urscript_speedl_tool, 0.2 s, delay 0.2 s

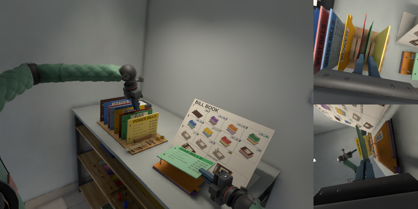R 235 512 625, -52 8 85, 5 100 -7, 4. L -70 418 1001, 25 95 19, 65 -2 -76, 14. Base. Camera 605, 4 36 93, 99 -10 0

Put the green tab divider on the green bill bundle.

speedl(in_tool([-0.004, 0.048, 0.010, -0.07, 0.00, -0.03]), a=5) # right
rq_move(255) # right
speedl(in_tool([-0.002, 0.001, 0.080, 0.00, 0.00, 0.00]), a=5) # left
rq_move(222) # left
set_base([0.000, 0.000, 0.00])
